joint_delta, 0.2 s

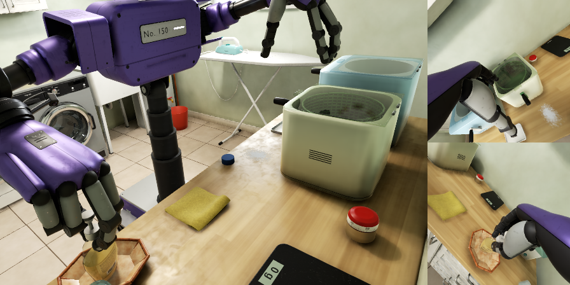R joints -5 77 24 108 78 -64 -2, 686 -734 116, 12 -6 -99, 96 24 11, 13, tips 26 63 216, 41 100 218, 11 106 219, -17 75 98, -39 73 89. L joints 109 13 -78 93 69 -98 77, 764 -34 327, 0 0 -100, -100 0 0, 168, tips 26 19 216, 37 -182 218, 7 -183 219, -22 -184 213, -49 -181 180. Torso joints 412. Camera 1149 -890 515, -58 67 -47, 78 62 -7

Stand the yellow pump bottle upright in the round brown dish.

R501501495500498500501487t501504499i500499500m500497499r500500500l501500500 L501499500498500500499500
